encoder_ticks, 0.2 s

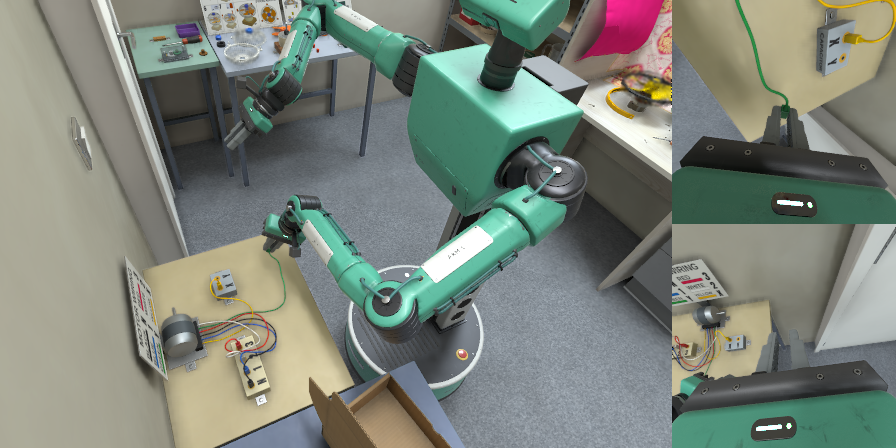R joints 107 74 -114 130 41 -59 -107, 581 -343 319, 76 -1 -64, -1 -100 1, 16. L joints 68 9 -95 94 42 -66 -21, 560 -135 91, 40 -28 -87, 80 -35 48, 10. Torso joints 720. Base. Camera 750 586 1034, -32 -58 -75, -90 43 5
3269,2890,753,3532,2513,1378,833,16,2816,2147,963,3113,2525,1295,1811,10,720,0,0,2048

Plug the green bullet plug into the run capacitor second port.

3269,2890,753,3532,2513,1378,833,16,2842,2139,932,3115,2510,1286,1754,0,720,0,0,2048
